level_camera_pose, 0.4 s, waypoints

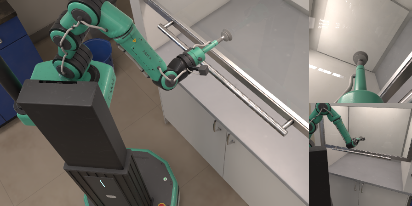R 141 906 857, 79 0 61, 29 88 -38, 0. Camera 2289, -10 83 55, 99 12 0
R535726464579500561529588462000

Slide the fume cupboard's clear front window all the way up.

R535722465580500560530587461000
